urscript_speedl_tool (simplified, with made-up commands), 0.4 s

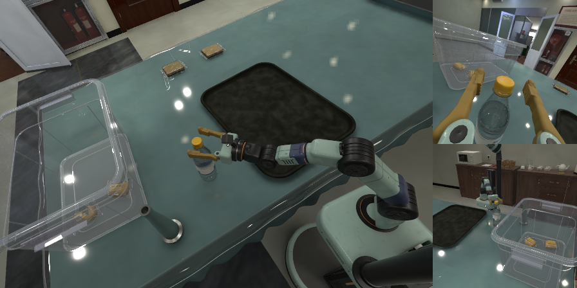R -135 531 392, -95 1 32, 32 -1 95, 75. Camera 756, -12 81 58, 99 14 0

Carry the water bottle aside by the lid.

speedl(in_tool([0.000, 0.000, 0.000, 0.00, 0.00, 0.00]), a=5)
rq_move(163)
